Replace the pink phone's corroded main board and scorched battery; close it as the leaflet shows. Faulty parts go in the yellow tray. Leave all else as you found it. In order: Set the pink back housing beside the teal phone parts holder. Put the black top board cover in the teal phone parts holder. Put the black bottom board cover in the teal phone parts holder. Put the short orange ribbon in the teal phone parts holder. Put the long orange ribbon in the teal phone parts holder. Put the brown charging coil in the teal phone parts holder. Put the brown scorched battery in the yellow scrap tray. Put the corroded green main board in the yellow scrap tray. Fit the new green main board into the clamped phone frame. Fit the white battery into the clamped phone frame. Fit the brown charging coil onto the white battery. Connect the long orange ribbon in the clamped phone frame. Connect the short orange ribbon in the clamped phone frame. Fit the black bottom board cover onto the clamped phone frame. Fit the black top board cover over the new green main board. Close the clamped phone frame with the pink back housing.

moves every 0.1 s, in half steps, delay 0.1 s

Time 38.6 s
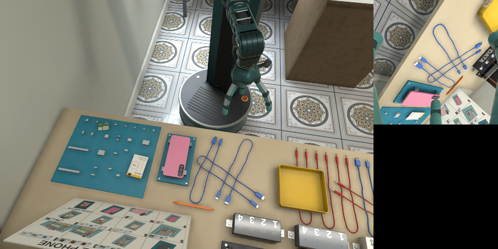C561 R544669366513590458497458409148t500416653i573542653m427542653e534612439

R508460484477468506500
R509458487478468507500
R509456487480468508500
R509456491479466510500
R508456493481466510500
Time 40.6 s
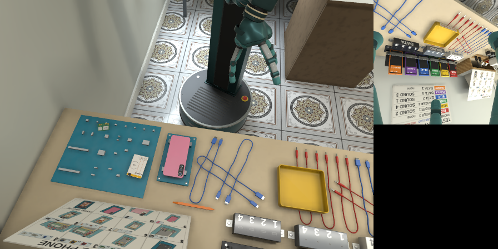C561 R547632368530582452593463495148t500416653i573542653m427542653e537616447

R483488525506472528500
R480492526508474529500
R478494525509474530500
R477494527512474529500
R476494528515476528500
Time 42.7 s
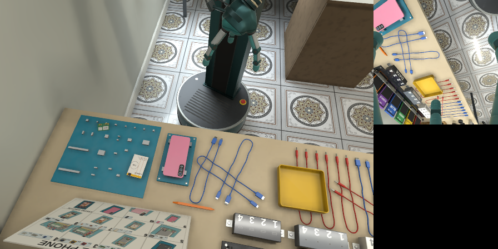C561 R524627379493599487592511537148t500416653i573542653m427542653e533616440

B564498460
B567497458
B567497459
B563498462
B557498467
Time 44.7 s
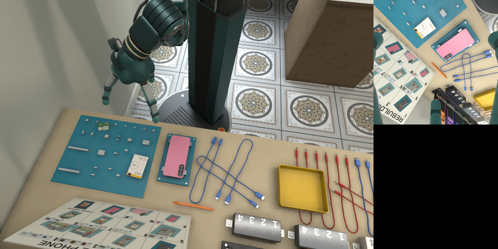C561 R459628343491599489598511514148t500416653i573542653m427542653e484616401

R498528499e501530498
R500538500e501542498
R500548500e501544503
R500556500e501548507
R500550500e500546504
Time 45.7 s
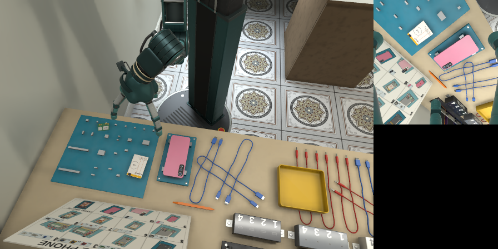C561 R459649343491599489598511514148t500416653i573542653m427542653e484636402

R500544500e500544500
R500542500e500544500
R500542500e501544498
R500542500e499544497
R500544500e500544500
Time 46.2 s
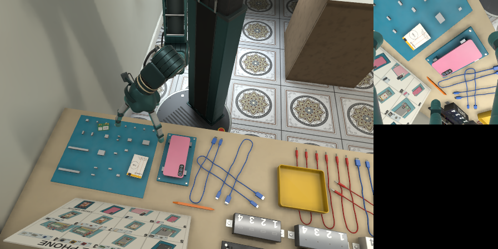C561 R459660343491599489598511514148t500416653i573542653m427542653e484647402

R500544500e500544500
R500542500e500544500
R500534500e500542496
R500522500e500532491
R500510500
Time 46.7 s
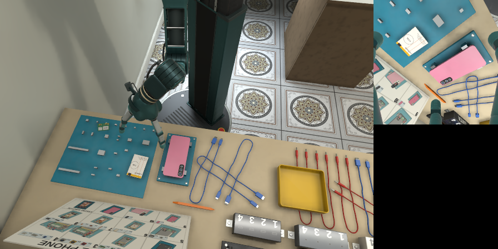C561 R459671343491599489598511514148t500416653i573542653m427542653e484658402

hold
hold
hold
hold
hold
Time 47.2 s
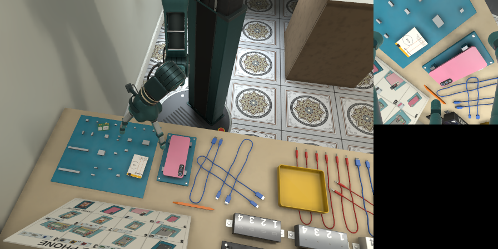C561 R459672343491599489598511514148t500416653i573542653m427542653e484660401

hold
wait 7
R509508500t500502500i498499500m502499500
R519516498500498500500t500508500i493496500m507496500
R533528497503496499500t500512500i490494500m510494500
R543538495505492496500t500511500i490494500m510494500
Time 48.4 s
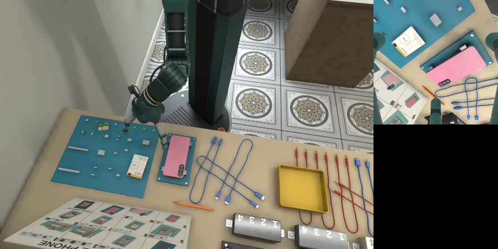C561 R461674343491599489598511515141t500421653i568539653m432539653e484661402

R557550494508488493500t500508500i491495500m509495500
R566560494511484492500t500505500i491495500m509495500
R566564494511482492500t500505500i491495500m509495500
R559562494510484494500t500506500i497498500m503498500
R547554495507488495500t500507500i497498500m503498500
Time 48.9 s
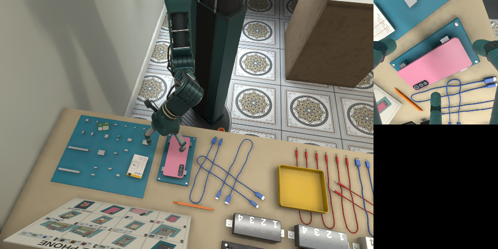C561 R477688341498600497596503528110t500434653i554531653m446531653e488662406

R535544498505492496500t500501500i499499500m501499500
R521534499t500500501i493496500m507496500
R510526498501498498500t500499500i499499500m501499500
R504516500t500505500i499499500m501499500
R500508500t500504500i497498500m503498500
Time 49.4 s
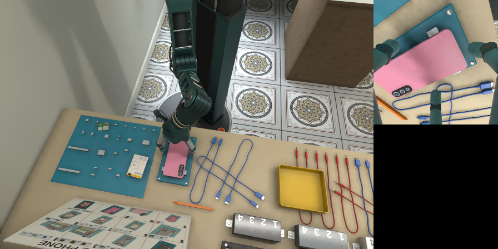C561 R484698340500600500595500533102t500437653i550529653m450529653e490663407

R500502500t500509499i489494499m511494499
Rt500500499i499500500m501500500
Rt500500499i504502500m496502500
hold
R500502500
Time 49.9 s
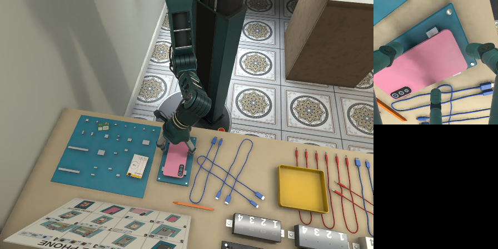C561 R484699340500600500595500533096t500442652i548528653m452528653e490663408

R500510500
R500518500
R500520500
R500520500
R500514500
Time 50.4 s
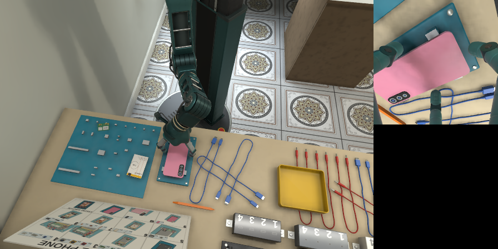C561 R484702340500600500595500533099t500442652i550529653m450529653e490663408

R500508500
R500504500
hold
hold
Rt500504501i498499500m502499500
Rt500509501i493496500m507496500
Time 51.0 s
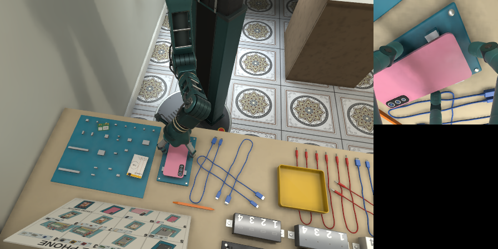C561 R484704340500600500595500533099t500442652i550529653m450529653e490663409

Rt500512500i490494500m510494500
Rt500501500i498499500m502499500
Rt500507499i490494499m510494499
Rt500515497i482490496m520488496
Rt500521495i475486493m527485493
Rt500520496i477487494
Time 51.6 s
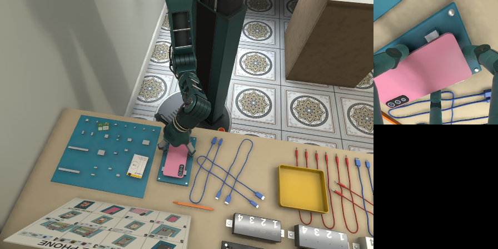C561 R484704340500600500595500533082t500450652i541524652m456525653e490663409

hold
R499496497i479488495
R499490497
R499486497
R501484498
R500486500
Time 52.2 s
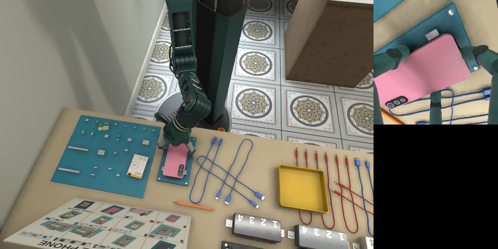C561 R484702340500600500595500533080t500451652i540523652m457525652e490663409

R500486500
R500490500
hold
Rm525484494
Rm525484494
R498500499t500517497i482490496m522485495
R491494500t500514498i485491497m519487496
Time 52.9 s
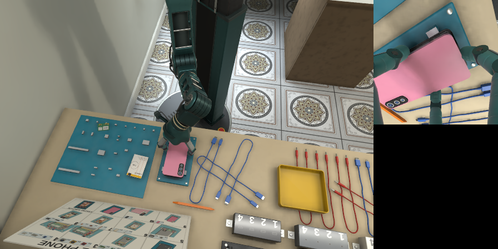C561 R484700340500600500595500533080t500451652i540523652m457525652e490663408

R480488499t500512498i487493497m517488496
R462486499t500511499i489494498m515489497
R445488497t500510499i490494499m514489498
R425490497i491495499m513490498
R411492494t500510499m512490498
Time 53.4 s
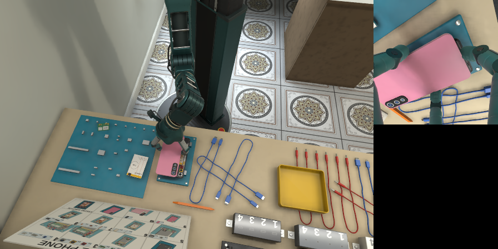C561 R477697340500600500595500533081t500450652i540523652m456525652e488663407

R397492494i492495498m512490498
R391494493t500509499m511490498
R386498493m511490498
R386500495497500501500i492495499m511490498
R386500495i493495499m510490498
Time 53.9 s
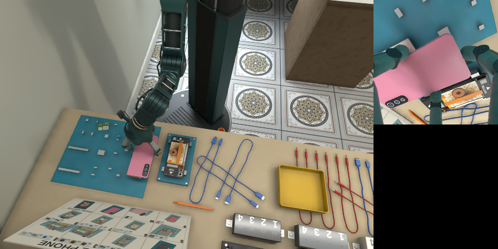C561 R450696339501600501594499533081t500450652i540523652m456525652e479662405

R388502494i493495499m510490498
R389504492i493495499m510490498
R388506494i493495499m510490498
R386508493i493495499m510490498
R386510493i493495499m510490498
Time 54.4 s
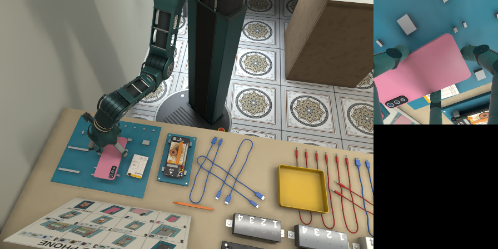C561 R421697338501600500594499533082t500450652i540523652m456525652e467657400

R388512494i493495499m510490498
R392516496i493495499m510489498
R402518494i494495499m510489498
R415522494i494495499m510489498
R436526494i494495499m510489498
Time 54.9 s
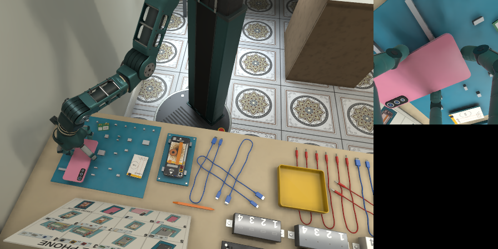C561 R393701337501600500594499533082t500450652i540523652m456525652e451648394

R455528495i494495499m510489498
R477526497i494495499m510489498
R492522498i494495499m510489498
R500516500i494495499m510489498
R500508500t500507499i496497499m508492499
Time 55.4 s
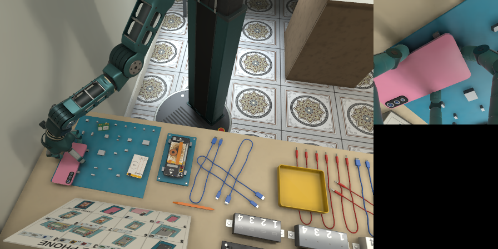C561 R382707336501600500595499533082t500450652i541523652m456525652e443641390

R500504500t500502500i498499500m503497500
Rt500499500i501500500m499500500
Rt500499500i501501500m499501500
Rt500498500i502501500m499501500
R502502501t500498500i503502500m498501500
Rt500494500i508504500m495503500
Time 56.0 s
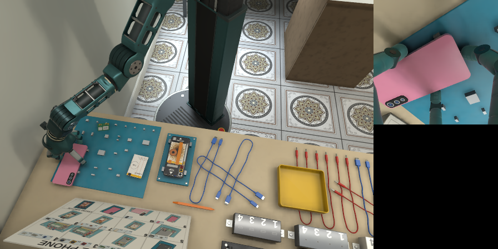C561 R382708336500600499595500533086t500448652i542524652m454527652e443641390

Ri510506501m494503500
Ri511506501m494503500
Rt500499500i509505501m498501500
Ri507504500m501499500
R499498502i506503500
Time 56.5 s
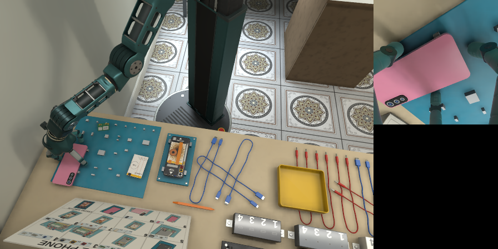C561 R382708336500600500594500533100t500442652i550529653m448530652e443641390

R499494502
R500488500i501500500
R500486500i496498500
R500490500
R500496500i496498500
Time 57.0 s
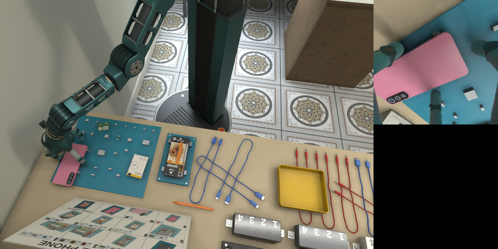C561 R382706336500600499594500533101t500443652i552530653m450529652e443641391

hold
hold
R500488500
R505478498
R521470495
R540470492t500501500i498499500m503499500
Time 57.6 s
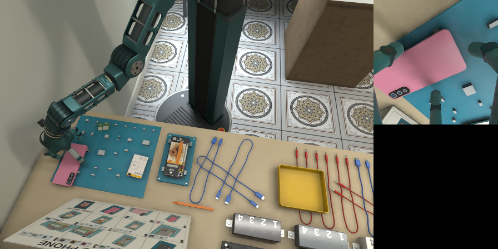C561 R383703336500600499595500533099t500443652i550529653m450529652e444642391

R563470487t500507500i493496500m507496500
R580474485t500510500i490494500m510494500
R595482482t500510500i490494499m510494498
R600486480t500511494i490494493m510494493
R603490479500502500500t500512490i490494488m510494489
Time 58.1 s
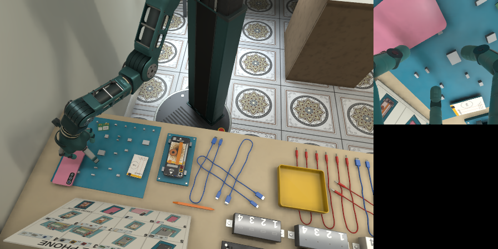C561 R402696332500600499595501533076t500453652i540523652m461523651e454649392

R605492480t500510489i495497493m505497493
R608496479t500505494i496498493m504498493
R606498478499502497500t500502499i499499500m501499500
R606500478t500502502i494497499m506497499
R605500480t500499500i499500498m501500498
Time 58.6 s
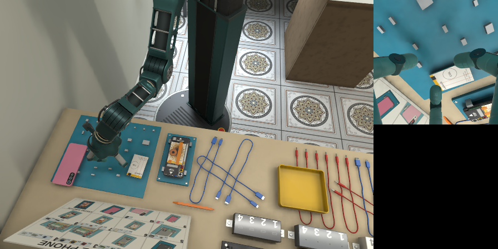C561 R429695326500600498595501531054t500465642i531518642m469518642e468654392

R606502478t500501499i499499499m501499499
R604504477500502500500t500503499i495497496m505497496
R606506478t500501497i501501499m499501499
R603508479t500502498i498499498m502499498
R593510481t500498499i504502501m496502501
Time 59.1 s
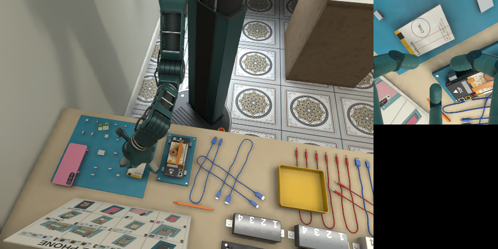C561 R456696320499600498595501530047t500467640i527516639m473516639e479654391

R582510484500502500500
R566510489
R550510490
R533510492t500500499
R522510496
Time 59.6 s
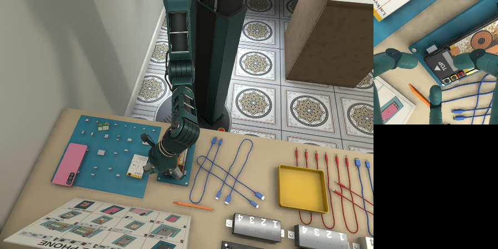C561 R474698316499600498596502529052t500465640i530517640m470517639e488653388

R513510497
R505506498
hold
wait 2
R499512502
R499520502
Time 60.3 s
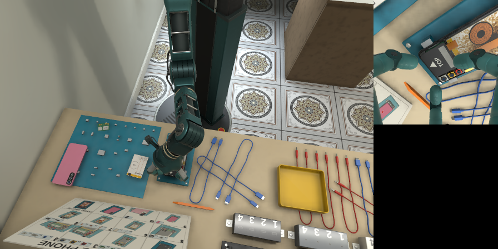C561 R477700316499600498596501529052t500465639i530517640m470517639e489652387

R499524502
R500520500
R500514500
R500508500t500503498i498499497m502499497
R501508498t500505498i496498498m504498497
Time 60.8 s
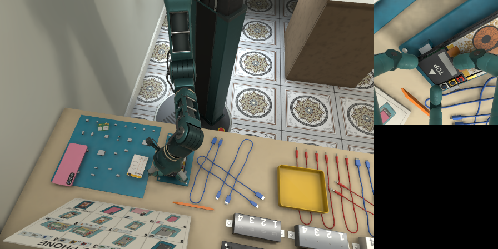C561 R477704316499600498596501529052t500465639i529517639m470517639e489653388

R501508498t500505498m504498498
Rm503498499
R500504500t500498501i498499500m501499499
Rt500500501i495497498m503498498
R500502500t500501500m504498498
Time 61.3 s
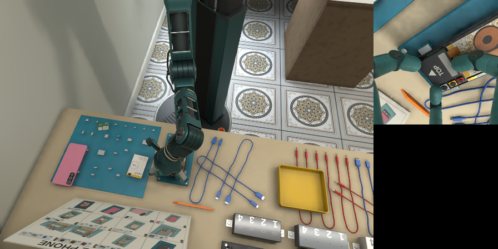C561 R477705316499600498596501529046t500469637i527516636m473515637e489653388

Rt500503498
R500500500t500504497i493496498m506497497
R500498500m506497498
R500494500
R500490500
R500486500
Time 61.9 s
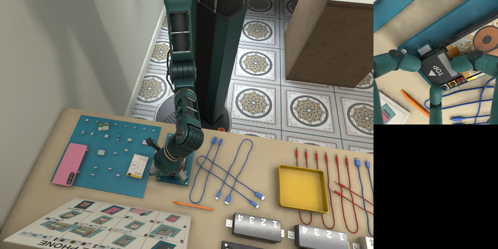C561 R477705316500600498596501529044t500470637i526515636m473515637e489653388

R500484500m506496497
R500486500
R500490500
R500496500
R500500500
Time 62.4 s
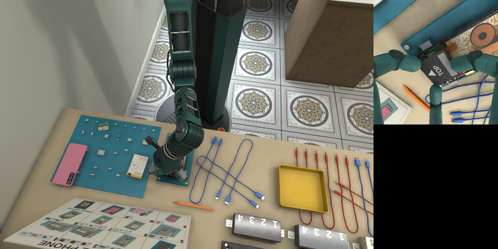C561 R477702316499600498596501529044t500470636i526515637m474515637e489653387

hold
R499498502
R495492506
R489486512
R476484526501498498500
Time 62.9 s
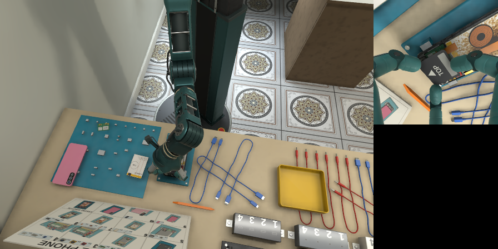C561 R476701317499600498596501529044t500470636i526515637m474515637e489653388

R462486539
R449492555
R439498565502498501500
R433508573
R429516576503498499500
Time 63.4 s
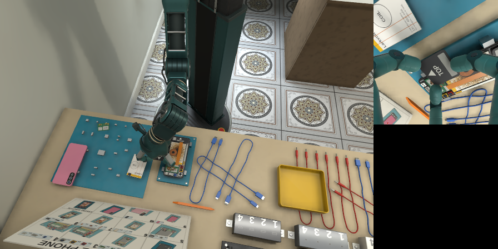C561 R465698329500600499595500531044t500470636i526515637m474515637e484658397

R435526570503498499500
R445532559
R462538543502498501500
R477540527
R489534512
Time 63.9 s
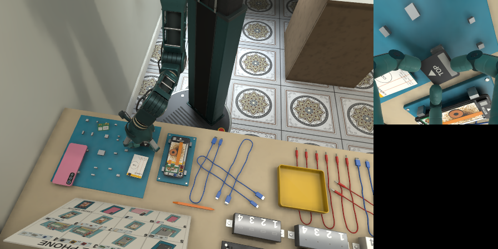C561 R451706345501600500595499532044t500470636i526515637m474515637e481664412

R495526504
R500516500
R500510500
Rt500502500i496498499m504498499
Rt500499501i501500501m500500501
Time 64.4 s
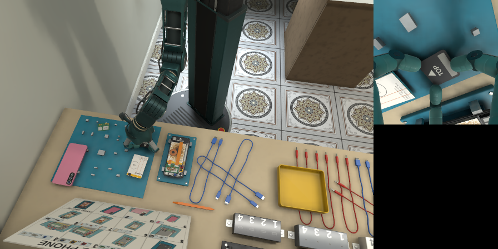C561 R450711346501600500595500532044t500470636i526515637m473515637e481665415

Rt500497502i504502503m497502503
Rt500496502i504503503m496502503
Rt500496502i505503504m495503504
Ri505503504
Ri503502502
Ri501500500m501500500
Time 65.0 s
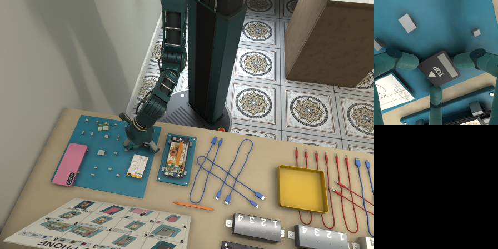C561 R450711346501600500595499532054t500466639i531518640m469518640e481665415

Ri499500499
R500498500t500500501
R500494500m501500499
R500490500
R500486500
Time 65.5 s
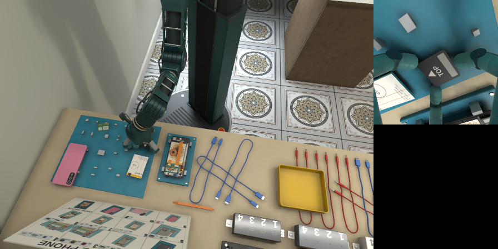C561 R450711346500600500595500532054t500465640i531518640m470518640e481665415

R500484500
R500488500
hold
hold
hold
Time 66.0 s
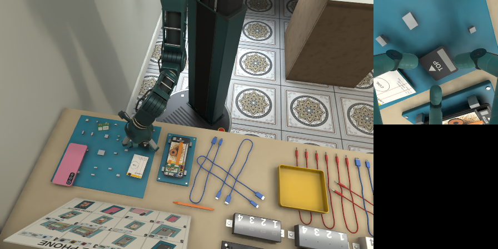C561 R450708346500600500595500532053t500465640i531518640m470517640e481665414

R500490500
R503478499
R513466500
R527458500t500502498i497498497m502499497
R549458501t500505497i495497497m504498497
R570464500m504498497
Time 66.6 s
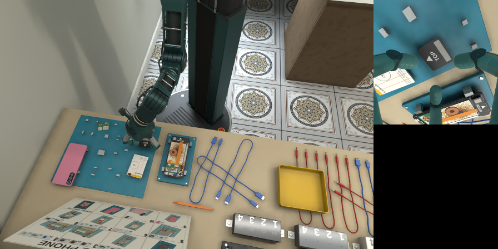C561 R453702346500600500595500532052t500466640i530517639m471517639e481664413

R588476500497500501500t500503498i496498499m504498499
R597486500i497498499m504498499
R591498502498498499500m503498500
R580506501t500501500
R564512502m500500501
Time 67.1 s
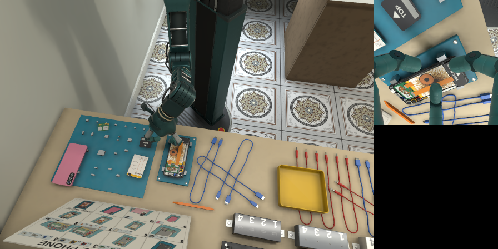C561 R474696346499600498594501533040t500470636i524514636m476514636e487664413

R548514502t500504499i497498499m502499499
R531514500t500502500i499500500m500500499
R518514500t500502499i498499499m503498498
R509512500t500500501i501500501m499500501
hold
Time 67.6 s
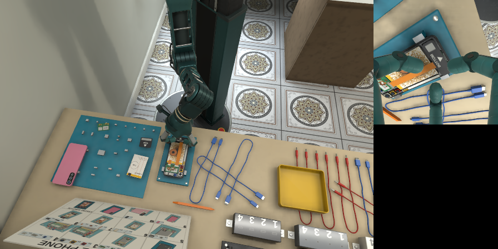C561 R486699346500600498594501533036t500473636i522513636m478513636e490664413

R500504500
hold
hold
hold
R500510500
R500520500499500502500
